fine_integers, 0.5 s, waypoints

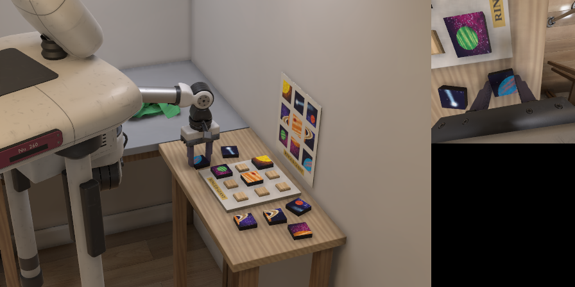R 727 187 15, -1 1 -100, -97 25 1, 48. Camera -448 -1127 1126, 59 62 -51, 73 -68 2
72654,18668,1486,19201,-24839,-187,4843

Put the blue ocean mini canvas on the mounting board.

72626,18622,3179,19206,-24842,-184,4514
